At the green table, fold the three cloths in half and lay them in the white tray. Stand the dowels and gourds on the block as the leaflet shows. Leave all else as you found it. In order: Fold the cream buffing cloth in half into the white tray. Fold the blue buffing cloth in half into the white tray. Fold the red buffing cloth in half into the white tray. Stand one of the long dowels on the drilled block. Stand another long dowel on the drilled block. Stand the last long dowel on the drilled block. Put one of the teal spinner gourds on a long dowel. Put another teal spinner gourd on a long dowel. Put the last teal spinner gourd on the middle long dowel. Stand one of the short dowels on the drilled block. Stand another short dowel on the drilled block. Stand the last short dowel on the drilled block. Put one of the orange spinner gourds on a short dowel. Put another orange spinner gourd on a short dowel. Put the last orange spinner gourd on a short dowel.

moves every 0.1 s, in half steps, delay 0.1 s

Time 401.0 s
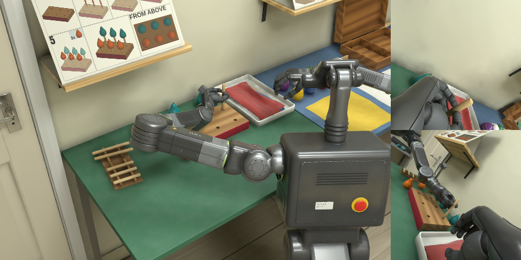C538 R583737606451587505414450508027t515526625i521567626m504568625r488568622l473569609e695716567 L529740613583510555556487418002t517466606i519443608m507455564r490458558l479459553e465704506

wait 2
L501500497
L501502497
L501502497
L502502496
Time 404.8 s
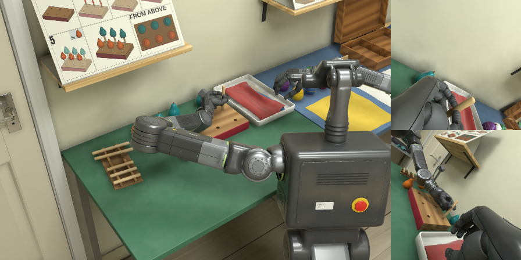C538 R583737606450587505414450508027t515526625i521567626m504568625r488568622l473569609e695716567 L529743613583510555556488418000t517464606i519444608m507455563r490457556l478458551e465707507

hold
L501510497
L501512497
L501514497
L501514497
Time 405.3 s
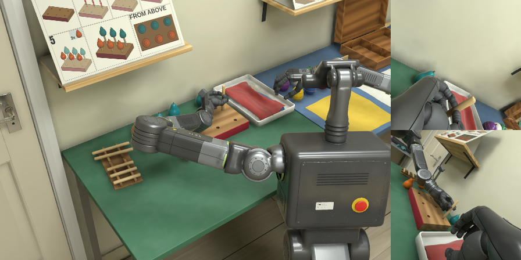C538 R583737606450587505414450508027t515526625i521567626m504568625r488568622l473569609e695716567 L529744613583510555556488418000t518465605i519445608m507455563r490457556l478458551e465707508

L501516497t501483492i504519486
L501516497
hold
hold
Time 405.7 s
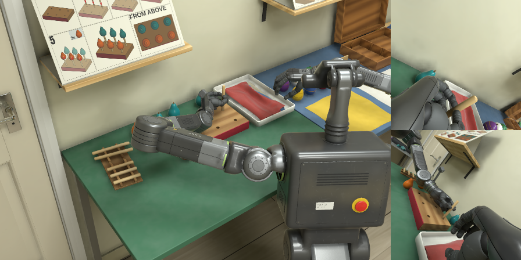C538 R583737606450587505414450508027t515526625i521567626m504568625r488568622l473569609e695716567 L529745614583510555556487418000t518465606i519445608m507455563r490457556l478458551e465707508

hold
L501506495t500487494i503515488m500500499l500500499
L501504495t500490496i502513490
L501500495t500493498i502511492
L500498496t499494499i501509493
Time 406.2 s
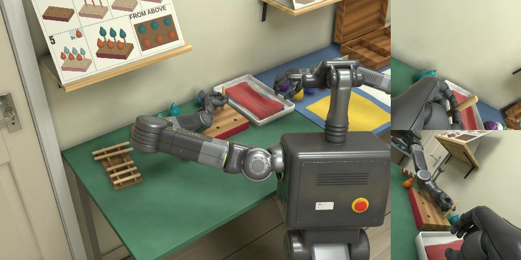C538 R583737606450587505414450508027t515526625i521567626m504568625r488568622l473569609e695716567 L529745613583510555556487418000t518465606i519445608m507455562r490457556l478458551e465707508

L500496496t499495499i501508494
L501494495t500496499
L502490496i502507495
L501490497t500497499i501506496
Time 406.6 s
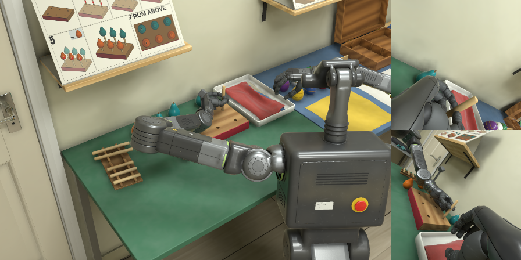C538 R583737606451587505414450508027t515526625i521567626m504568625r488568622l473569609e695716567 L529744613583510555556487418002t517466607i519445608m507455562r490457556l478458550e465707507

L501492497i501505496m500500501l501500501
Lr500500501
Li501505497m500500502r500501501
Lr500501501l500501501
